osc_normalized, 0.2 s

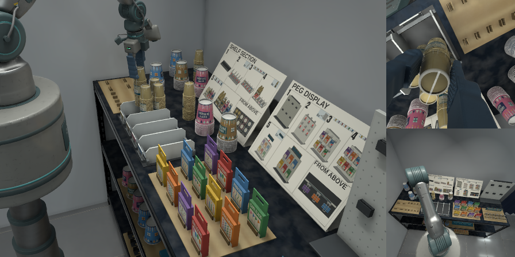R 496 305 194, 9 8 -99, 69 72 12, 42. Base. Camera 149 -1048 746, 34 79 -51, 92 -38 2

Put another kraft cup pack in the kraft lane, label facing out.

[0.000, -0.002, -0.034, 0.000, 0.000, 0.000, 0.12, 0.000, 0.000, 0.000]
